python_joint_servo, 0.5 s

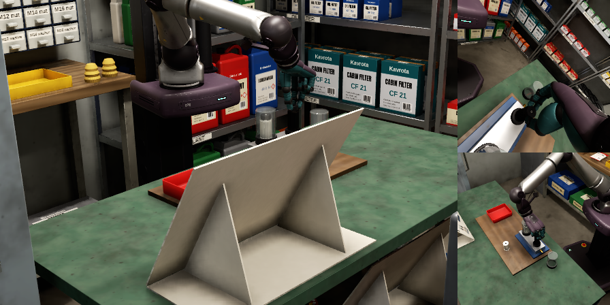R joints 35 53 60 75 -8 80 -100, 541 76 137, 2 0 -100, -44 90 -1, 18, tips 15 29 124, 24 62 126, 7 62 126, -10 43 56, -22 42 51. Torso joints 639. Base. Camera 1927 -962 629, -81 49 -34, 53 85 -3
arm.servo_j([0.610, 0.919, 1.049, 1.313, -0.139, 1.388, -1.741])
arm.gripper.move(0.018)
arm.move_thumb(0.015, 0.029, 0.124)
arm.move_index(0.024, 0.062, 0.126)
arm.move_middle(0.007, 0.062, 0.126)
arm.move_ring(-0.010, 0.043, 0.056)
arm.move_little(-0.022, 0.042, 0.051)
torso.move(0.639)
base.move(0.000, 0.000, 0.000)

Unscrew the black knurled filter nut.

arm.servo_j([0.356, 1.064, 1.067, 1.026, -0.419, 1.919, -2.322])
arm.gripper.move(0.003)
arm.move_thumb(0.016, 0.045, 0.119)
arm.move_index(0.023, 0.052, 0.123)
arm.move_middle(0.006, 0.053, 0.122)
arm.move_ring(-0.011, 0.043, 0.056)
arm.move_little(-0.022, 0.042, 0.050)
